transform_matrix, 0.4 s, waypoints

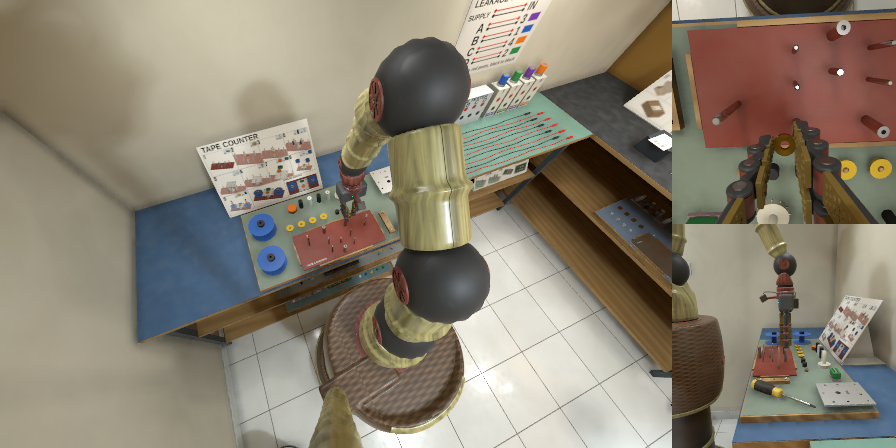R 453 -122 913, 0 -1 -100, 10 99 -1, 20. Camera 34 160 1725, 43 -23 -87, -47 -88 0
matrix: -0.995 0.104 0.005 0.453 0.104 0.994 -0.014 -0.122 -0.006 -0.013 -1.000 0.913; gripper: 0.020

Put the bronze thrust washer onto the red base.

matrix: -0.995 0.097 -0.009 0.400 0.097 0.995 -0.003 -0.061 0.009 -0.004 -1.000 0.902; gripper: 0.014
